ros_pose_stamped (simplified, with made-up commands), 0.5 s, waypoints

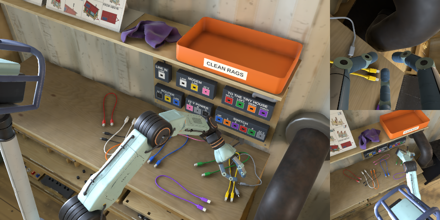R 518 -363 111, -20 -77 -60, -93 -4 36, 30, tips 0 -23 147, 20 11 146, -19 12 146. Base. Camera -347 -514 1298, 61 37 -70, 51 -86 0
pose: {position: {x: 0.5184, y: -0.3631, z: 0.1107}, orientation: {x: 0.698, y: -0.560, z: 0.184, w: 0.408}}
gripper: {position: 0.0297}
thumb: {thumb_x: 0.0000, thumb_y: -0.0234, thumb_z: 0.1466}
index: {index_x: 0.0196, index_y: 0.0112, index_z: 0.1463}
middle: {middle_x: -0.0194, middle_y: 0.0115, middle_z: 0.1465}
base: {forward: 0.0000, left: 0.0000, turn_left: 0.000}

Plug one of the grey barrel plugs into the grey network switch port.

pose: {position: {x: 0.5321, y: -0.3549, z: 0.1007}, orientation: {x: 0.833, y: -0.380, z: 0.256, w: 0.310}}
gripper: {position: 0.0312}
thumb: {thumb_x: 0.0000, thumb_y: -0.0239, thumb_z: 0.1466}
index: {index_x: 0.0205, index_y: 0.0118, index_z: 0.1463}
middle: {middle_x: -0.0200, middle_y: 0.0122, middle_z: 0.1465}
base: {forward: 0.0001, left: -0.0001, turn_left: 0.000}
